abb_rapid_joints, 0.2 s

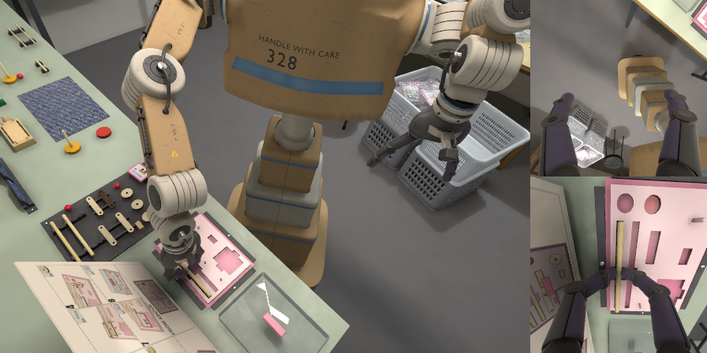R joints 86 2 -121 43 -64 18 -10, 494 -189 22, 0 0 -100, -83 56 0, 4, tips 0 -10 146, 0 10 146. L joints 143 33 -117 129 -66 35 -87, 299 233 290, 0 0 -100, 0 -100 0, 126, tips 0 75 146, 0 -74 147. Torso joints 531. Base. Camera 748 -13 757, -61 -5 -79, -18 98 8
T_ROB_R: MoveAbsJ [85.6,2.1,-120.8,42.9,-63.9,18.3,-9.7], vmax, fine, tool0;
T_ROB_R: g_MoveTo 3.9;
T_ROB_R: Set_thumb [0.0,-10.1,145.8];
T_ROB_R: Set_index [0.0,10.4,146.4];
T_ROB_L: MoveAbsJ [142.7,33.0,-117.5,128.8,-65.7,34.8,-87.2], vmax, fine, tool0;
T_ROB_L: g_MoveTo 126.1;
T_ROB_L: Set_thumb [0.0,74.6,146.0];
T_ROB_L: Set_index [0.0,-74.1,146.5];
Set_torso [531.5];
Set_base [0.0,0.0,0.0];

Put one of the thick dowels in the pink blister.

T_ROB_R: g_MoveTo 9.9;
T_ROB_R: Set_thumb [0.0,-14.1,145.8];
T_ROB_R: Set_index [0.0,14.4,146.4];
